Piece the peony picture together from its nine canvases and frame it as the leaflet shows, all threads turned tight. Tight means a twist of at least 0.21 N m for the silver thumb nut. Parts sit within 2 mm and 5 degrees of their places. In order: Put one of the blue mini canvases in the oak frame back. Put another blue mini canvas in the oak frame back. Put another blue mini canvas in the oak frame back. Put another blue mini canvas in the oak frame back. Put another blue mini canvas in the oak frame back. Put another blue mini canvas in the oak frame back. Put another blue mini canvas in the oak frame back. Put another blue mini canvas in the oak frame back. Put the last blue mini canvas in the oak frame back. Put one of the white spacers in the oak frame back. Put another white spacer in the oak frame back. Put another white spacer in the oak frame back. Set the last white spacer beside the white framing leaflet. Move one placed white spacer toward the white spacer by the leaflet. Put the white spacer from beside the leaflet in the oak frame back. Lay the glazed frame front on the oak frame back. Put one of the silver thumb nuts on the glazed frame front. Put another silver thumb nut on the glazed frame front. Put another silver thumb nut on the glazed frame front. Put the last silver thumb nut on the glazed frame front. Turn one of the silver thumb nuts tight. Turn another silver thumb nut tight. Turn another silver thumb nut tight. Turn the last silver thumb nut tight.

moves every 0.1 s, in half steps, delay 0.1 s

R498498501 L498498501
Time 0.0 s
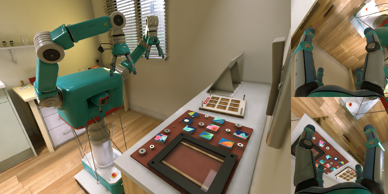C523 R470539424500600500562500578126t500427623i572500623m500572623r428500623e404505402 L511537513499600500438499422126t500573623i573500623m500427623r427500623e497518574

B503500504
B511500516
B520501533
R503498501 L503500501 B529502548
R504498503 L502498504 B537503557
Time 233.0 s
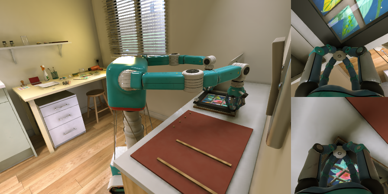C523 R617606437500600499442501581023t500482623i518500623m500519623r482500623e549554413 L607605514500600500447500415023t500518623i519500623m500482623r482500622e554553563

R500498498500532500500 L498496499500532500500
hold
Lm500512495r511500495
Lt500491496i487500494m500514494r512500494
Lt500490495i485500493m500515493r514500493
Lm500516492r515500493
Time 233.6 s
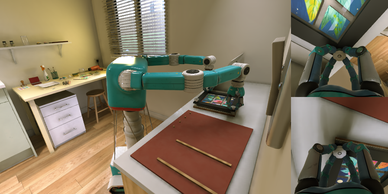C523 R617606437500600499468501595023t500482623i518500623m500519623r482500623e549554413 L607605514500600500425500434023t500518622i519500623m500482623r482500622e554553563

hold
Lt500492496i487500494m500514493r512500494
Lt500494497i490500496m500511495r510500496
Lt500493497i489500495m500512495r511500495
Lt500492496i487500494m500514493r512500494
R498498499502506500500 L500496498500506500500t500490495i485500492m500516492r515500492
R498498499502534500500 L500496498500536500500
R500498498500566500500e500496502 L498496499500566500500t500491496i487500494m500514494r513500494
R500498500498580500500 L498496499500580500500t500490495i485500493m500516492r515500492
R498498500500578500500i484501492m499482491r516501492 L498496499500578500500
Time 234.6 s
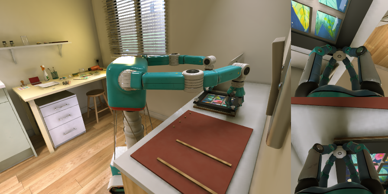C523 R617606437500600500500500600023t500483623i518500623m500519623r482500622e549554413 L608605514500600500407500462023t500518622i518500622m500482623r482500622e554553563

R498498499502550500500 L498496499500548500500
L498496499500516500500
hold
hold
R500498500500522500500i484501492m499483491r516501492 L497494497500530500500
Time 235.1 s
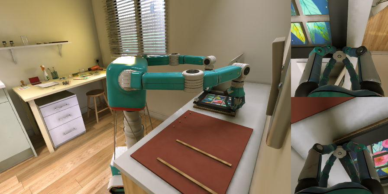C523 R617606437500600500529500596023t500483623i518500623m500519623r482500622e549554413 L608605514500600500400500490023t500518622i518500622m500482623r482500622e554553563

R500498500500542500500i484501492m499483491r516501492 L497494497500560500500
R500498498500548500500i484501492m499483492r515501493 L498496499500570500500
R500498498500546500500i484501492m499483492r515501493 L498496499500566500500
R500498500500530500500i484501492m499483492r515501493 L498494499500542500500
Ri484501492m499483492r515501493
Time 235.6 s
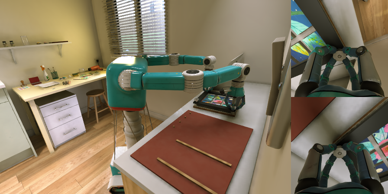C523 R617606437500600500560500580022t500483623i518500623m500518623r482500622e549554413 L607605514500600500408500539023t500518622i518500622m500482623r482500622e554553563

Ri484501492m499483492r515501493
Ri484501492m499483492r515501493
Rt500509496i488501494m499487494r511501495 Lt500493497i489500496m500512495r512500495
R498496499t500503499i496500499m500495499r504500499 Lt500497499i496500499m500504499r504500499
Rt500499500i501500500m500501500r499500500 Lt500501500i501500500m500499500r499500500
Rt500498500i502500500m500502500r498500500 L498494499t500502500i502500500m500498500r498500500
R500496500t500497500i503500500m500503500r497500500 Lt500503499i504500499m500497499r498500499
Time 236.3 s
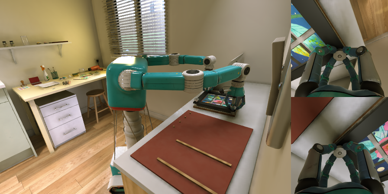C523 R617605437500600500561500579024t500482623i519500623m500520624r481500623e549554413 L607605514500600500409500541025t500519623i518500623m500481623r480500623e554552563

R500492500t500496500i504500500m500504500r496500500 L498492500t500504499i505500499m500496499r497500499
R498488500t500494500i507500500m500506499r494500500 L498490500t500505500i506500500m500494500r495500500
R498480500t500495500i505500500 L498482500i505500501
R498474500t500496500i503500500m500503500r496500500e500482502 L498474500t500503501
R498468500 L500470502i502500501
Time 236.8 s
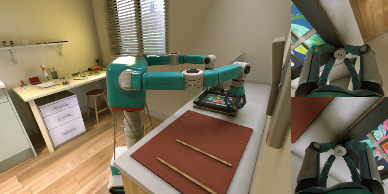C523 R617604437500600500562500579037t500475623i526500623m500525623r476500623e549553413 L607603514500600500409500542036t500525622i524500622m500475623r475500623e554551563

R498468500 L499468502
R498478500 L498478500
hold
hold
hold
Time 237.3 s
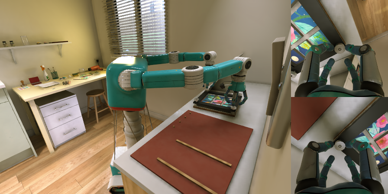C523 R617598437500600500562500579040t500473623i526500623m500527623r474500623e549550414 L608598514500600500409500542039t500526623i526500623m500474623r474500623e554548562

hold
hold
L498498500
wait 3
B501500493
B503500482
B504500468
R497496497 B506498456
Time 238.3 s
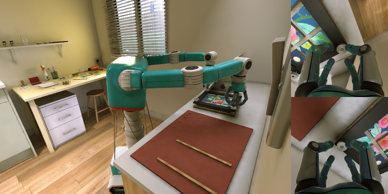C523 R616598434500600500563500578040t500473623i526500623m500527623r474500623e547550412 L608598511500600500410500544039t500526623i526500623m500474623r474500623e556548561

R497496497 L499496498 B508497448
L501498497 B509494442
R497498499 B510492437
L496498497 B510489439
B510485443
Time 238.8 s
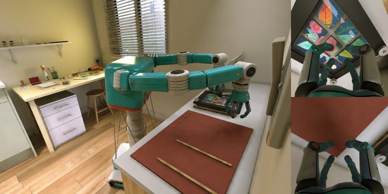C523 R598598402500600500580500560040t500473623i526500623m500527623r474500623e527550397 L609598479500600500423500564039t500526623i526500623m500474623r474500623e570548539

B510482449
R500498500 B509479455
B507476461
B505474470
L499496501 B503471479
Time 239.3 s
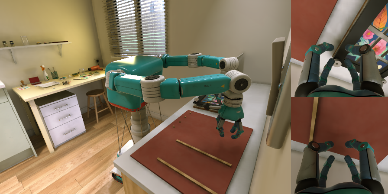C523 R572598370500600500593500536040t500473623i526500623m500527623r474500623e501550385 L603598441500600500443500582039t500526623i526500623m500474623r474500623e582549510

R500496503 B502469490
B500468500
R499496502 L499496502
R502496504 L500496506
hold
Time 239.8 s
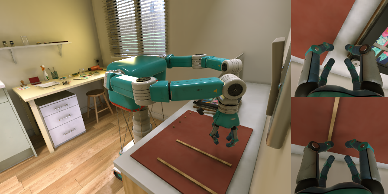C523 R566598363500600500595500531040t500473623i526500623m500527623r474500623e496550382 L602598432500600500448499586039t500526623i526500623m500474623r474500623e584548502

L496496499
R497498500
hold
hold
hold
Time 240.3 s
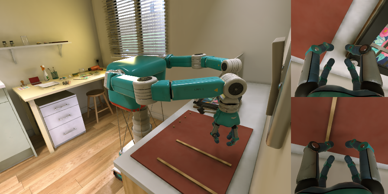C523 R565598363500600500595500530040t500473623i526500623m500527623r474500623e496550382 L601598432500600500449500586039t500526623i526500623m500474623r474500623e584548502

hold
hold
B500500502
B500500511
B498500519
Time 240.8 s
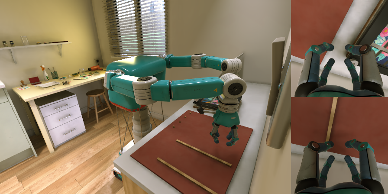C523 R566598364500600500595500531040t500473623i526500623m500527623r474500623e497550382 L602598433500600500448500585039t500526623i526500623m500474623r474500623e585548502

B497501527
R499494504 L499494504 B498502523
hold
R497498497 L499498499
hold
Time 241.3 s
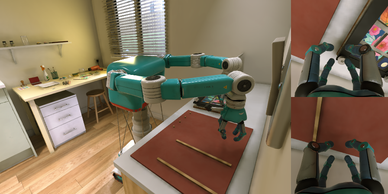C523 R575598369500600500593500536040t500473623i526500623m500527623r474500623e504550383 L606598440500600500443500582039t500526623i526500623m500474623r474500623e585548509

hold
hold
hold
hold
R497486517500486500500t500499500i501500500m500501500r499500500 L503488506500486500500t500502500i502500500m500498500r499500500 B500500500
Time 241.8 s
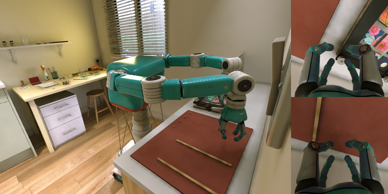C523 R575598369500600500593500537040t500473623i526500623m500527623r474500623e504550383 L606598440500600500443500582039t500526623i526500623m500474623r474500623e584548509

R498478538500468500500 L507480510500466500500
R498480572500440500500 L516484518500434500500
R498490600500414500500 L523492523500408500500r499500500
R497498616500400500500 L527498527500394500500
R497498622501396499500e513500510 L528498528500390500500
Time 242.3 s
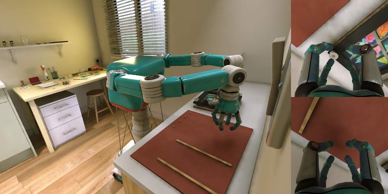C523 R575595381500600500575500566042t500472623i527500623m500527623r473500623e504549383 L609595443500600500417499556042t500528623i528500623m500472623r473500623e586547511

R495496623501396499500e520494517 L527496530500388500500
R497496624500396500500 L527496530500388500500
R497496624500394500500 L527498530500388500500
R498498623501394499500 L527498527500386500500
R497498622501396499500 L527496527501386499500
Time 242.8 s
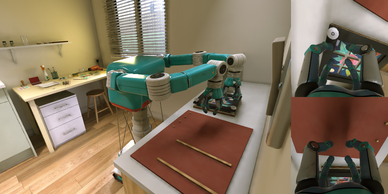C523 R575595418500600500475500597042t500472623i527500623m500528623r473500623e510549388 L617596451499600500416499446043t500528623i528500623m500472623r472500623e591547518

R497496622500394500500 L527496530501388499500
R497496624500394500500e544492561 L528496531499388499500
R497498622500396500500 L528496528499386499500
R497500616500400500500 L527498527500386500500
R497504607501408499500 L528498528500388500500
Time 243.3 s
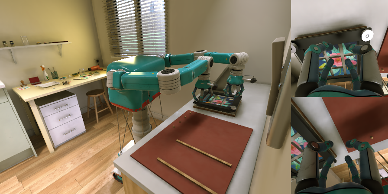C523 R575595451500600500405500531042t500472623i527500623m500528623r473500623e522549404 L625595459500600500507500400043t500528623i528500623m500472623r472500623e595546524

R497508582501428499500 L527496530500388500500
R498510552500454500500 L525496528500388500500
R499508524500478500500 L527496527500388500500
R499502507 L528498528500386500500
R499498501 L528496528500386500500
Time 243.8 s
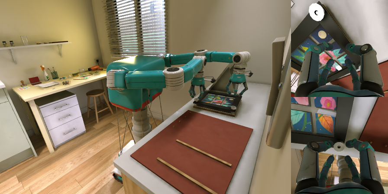C523 R575598470500600500403499474042t500472623i527500623m500528623r473500623e528551417 L633595466499600500591501458043t500528623i528500623m500472623r472500623e597546528

R499496501501500499500 L527496527500388500500
L527498530500388500500
R499498499500500500500 L527498530501386499500
L527498527501388499500
L527500527500388500500
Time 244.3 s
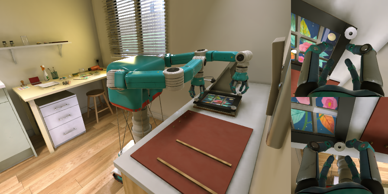C523 R575598470500600500404500473042t500472623i527500623m500528623r473500623e528551416 L641596474500600500580500560043t500528623i528500623m500472623r472500623e599546532

L525502528499392499500
L524502527500402500500
R499496501 L517504520500424500500
L510508513500448500500
L506504509500472500500
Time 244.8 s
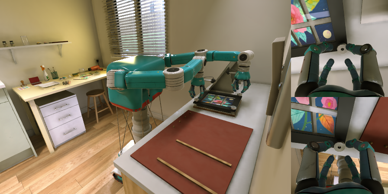C523 R575598470500600500404500473042t500472623i527500623m500528623r473500623e528551416 L648597481500600500499500600043t500528623i528500623m500472623r472500623e599546534

hold
hold
hold
hold
R499504501500476500500 L499504499500482500500
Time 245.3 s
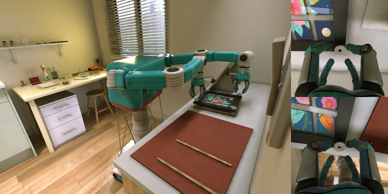C523 R575598470500600500404500473042t500472623i527500623m500528623r473500623e528551416 L649598482500600500487500599043t500528623i528500623m500472623r472500623e599547534

R496510501500454500500 L501514499499466499500
R497516500500448500500 L501520501499468499500
R499520501499452499500t500504500i496500500m500495500r504500500 L500520503500476500500t500496500i495500500m500504500r504500500
R499520501499470499500t500512500i488500500m500487500r512500500 L499518501t500489500i488500500m500511500r512500500
R497518500500488500500t500512500i488500500 L500514500t500489500i488500500m500511500
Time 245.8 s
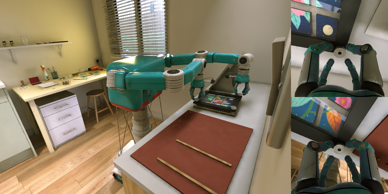C523 R575602470500600500419500441040t500473623i527500623m500527623r473500623e528553416 L650602482500600500465500594041t500527623i527500623m500472623r473500623e600549534

R497510500t500503499i496500499m500496499r503500499 L500506500t500495500i496500499m500504500r504500500
Rt500505497i492500496m500492496r507500497 Lt500497498i494500497m500505497r505500497
Rt500510494i485500492m500486492r512500493 Lt500493495i488500493m500510494r511500493
R499500501t500512494i483500492m500485492r514500493 Lt500490494i485500492m500514493r515500492
Rt500511495i485500493m500486493r513500494 Lm500511494
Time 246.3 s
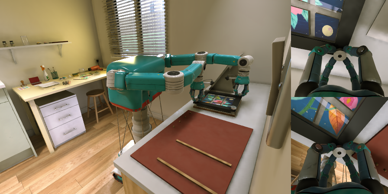C523 R575605470500600500423500437024t500481623i520500623m500518623r482500622e528555416 L650604481500600500464500593026t500521623i519500623m500481622r480500622e599550533

L499496501i487500494m500510495r513500494
hold
R499498501500508500500 L499496501500506500500
R499498501500548500500e499494496 L499496501500546500500
R499498501500592500500 L499496501500592500500
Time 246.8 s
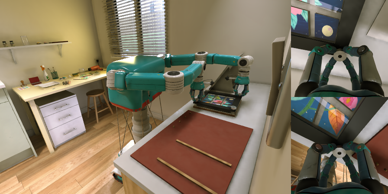C523 R575605470500600500421500439023t500481622i519500622m500518622r482500622e528555416 L650605481500600500466500594025t500520622i519500622m500482621r481500622e600550534

R499498501500612500500 L499496501500612500500
R497498500500614500500 L499496501500614500500
R497498500500614500500t500507497i490499496m501491496r507499497 L500496500499614499500
R497498500500614500500i489499495r508499496e500498500 L501496501499614499500i487501494r513501494
R497498500500616503500t500509496i488499494m501489495r510499495 L500496500501614499500i486501494r512501495
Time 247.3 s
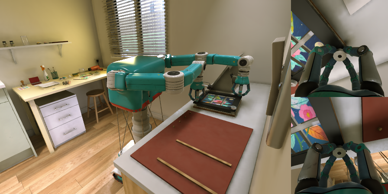C523 R575605470500600500405500531023t500481622i519500622m500518622r482500622e528555416 L649605481500600500559501581025t500520622i519500622m500482621r481500622e600551534

R497498500500616503500t500510495i486499493m501488494r512499494 L500496500501614499500i486501493r512501494
R497498500500614500500t500511495i486499493m501487494r513499494 L500496500500614500500i486502493r512502494
R497498500500614500500i486499494m501487494r513499494 L501496501500616500500i485502493r512502494
R497498500500614500500i486499494r513499494e500498500 L500496500500614500500i485502493m500511495r512502494
R497498500499614501500i486499494r513499494 L500496500500614500500i485502493r512502494
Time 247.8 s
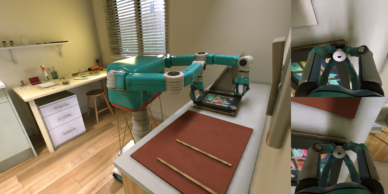C523 R575605470500600500484500599023t500481622i518500622m500518622r482500622e528555416 L649605482499600500599501485025t500520622i519500622m500481622r481500622e600551534

R497498500500614503500i486499494r513499494 L500496500499616499500i486502493m500512495r512502494
R497498500501614501500i486499493r513499494 L500496500499614499500i486502493r513502494
R496498501500616500500i486498493r513498494e500500500 L500496500500614500500i486502493r513502494
R494498500500616500500i486498493r513498494 L500496500500614500500i487502494r513502494
R496498501500614500500i486498493r513498494 L500496500500616500500i487502494r514502494
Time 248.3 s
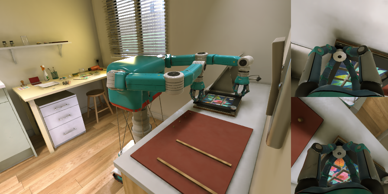C523 R575605470500600500580500561023t500481622i518500622m500518622r482500622e528555416 L650605482500600500534501406025t500519622i519500622m500481622r481500622e600551534

R496498501500612500500i486498493m500486493r513498494 L500496500500614500500i487502494r514502494
R496498501501614501500i486498493r513498494e500498497 L499496499500614500500i487502494m500511495r514502494
R496498501501614501500i486498493r513498494 L497496500500614500500i487502494r514502493
R496498501500614500500i486498493r513498494 L499496501500614500500i487502494r514502493
R496498501500616500500i486498493r513498494 L499496501500614500500i487502494r514502493
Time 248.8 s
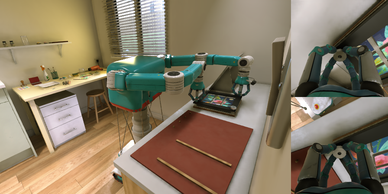C523 R575605470500600500591500458023t500482622i519500622m500518622r482500622e528555416 L650605482500600501432500426025t500520622i518500622m500481622r480500622e600552534

R496498501501614501500i485498493r513498494 L499496501500614500500t500492497i490502495m500508496r511502495
R497498503501614501500t500507497i489499495m500489495r509499496 L499496501500616500500t500494498i492502497m500506498r509502497
R497498503499614501500t500502499i496500499m500496499r503500499e500498503 L499496501500614500500t500498499i497501499m500502499r503501499
R497498503499606501500t500499500i501500500m500501500r499500500 L499498501500606500500t500501500i501500500m500499500r499500500
R497498503500566500500t500498500i502500500m500502500r498500500 L499498501500566500500t500502500i502500500m500498500r498500500
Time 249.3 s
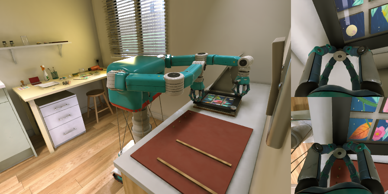C523 R575605470500600500516500401023t500481622i519500622m500518622r482500622e528556416 L650605482500600500401500515026t500520622i519500622m500481622r480500622e600552534

R499498501500516500500t500497500i503500500m500503500r497500500 L499498501500516500500m500498500r498500500
R499498501500456500500t500497500i503500500m500503500r496500500 L499496501500456500500
R499498501500410500500r497500500 L499496501500408500500
R497498500501390499500t500498500i502500500m500503500r497500500 L499496501500388500500
R499496499501386499500t500498500i502500500m500503500r497500501e500494497 L497498500500388500500t500501500i503500500m500498500r498500500
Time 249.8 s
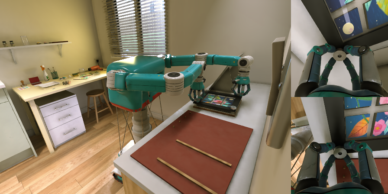C523 R575605470500600500511500401032t500477622i523500623m500522623r478500622e528557416 L650605482500600500402500519030t500523622i521500623m500479622r478500622e600552534

R500496500500384500500 L497498500500386500500t500502501m500497501r497500501
R500496500499386499500t500498501r498500501 L499496501499386499500
R499498501501386499500m500501500 L499496501499386499500i502500501m500497501
R499498501500386500500 L499496501500384500500t500501500
R499498501500386500500e499494499 L499498501500384500500t500501500r499500500
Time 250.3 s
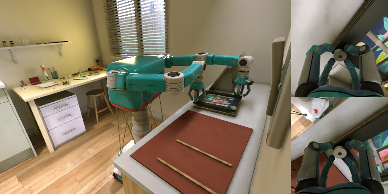C523 R575605470500600500593500463037t500474623i525500623m500525623r475500623e528556416 L650605482500600500436500423035t500524623i524500623m500476623r476500623e600552534

R499496501500386500500 L499496501500386500500i501500500
R500496500499384499500 L499496501500386500500
R500498500501386499500 L499496499499386499500
R497498500500386500500 L497498500499386499500
R497496500500384500500e500494500 L499498501500386500500
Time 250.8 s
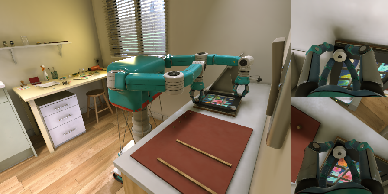C523 R575605470500600500576500565038t500474623i525500623m500525623r475500623e528556416 L650605482500600500539500408037t500525623i526500623m500475623r475500623e600552533

R499496501500386500500 L499496501500386500500
R500498500500386497500 L497496500500386500500
R499498501501386499500 L499496501500386500500
R499496501500386500500 L499496501500386500500
R499498501499386499500e500494500 L499496501499386499500
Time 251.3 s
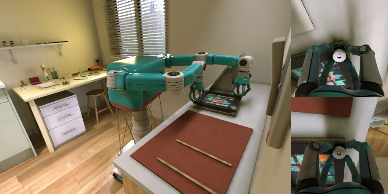C523 R575605470500600501478499598038t500474623i525500623m500525623r475500623e528555416 L650605482500600500600500491037t500525623i526500623m500475623r475500623e600551534

R499498501499386499500 L499496501499384499500
R497496500500386500500 L499496501500384500500
R497496500500386500500 L499496499500386500500
R499498501501386499500 L499498499500388500500
R499498501501386499500t500505500i496500500m500496500r504500500e500496500 L499498501499386499500t500496500i496500500m500504500r504500500
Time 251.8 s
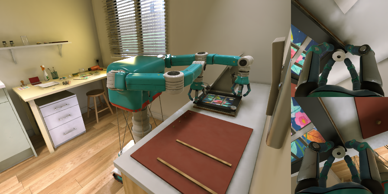C523 R575605470500600500404500526038t500474623i525500623m500525623r475500623e528555416 L650605482500600500554500584037t500525623i526500623m500475623r475500623e600551534

R499498501500386500500t500511500i490500500m500489500r510500500 L499496501499386499500t500491500i491500500m500508500r509500500
R499496501499394499500t500504498i495500498m500495498r506500498 L499496501499394501500t500496499i494500498m500505498r506500498
R499498501500434500500t500501499i498500500m500498500r503500500 L497498500499434501500t500498500i497500500m500502500r503500500
R497498500500476500500t500503499i497500499m500498499r502500499 L499496501500476500500i500500499r505500500
Rt500508498i491500497m500492497r508500497 L499496501t500495499i494500498m500505499r505500499
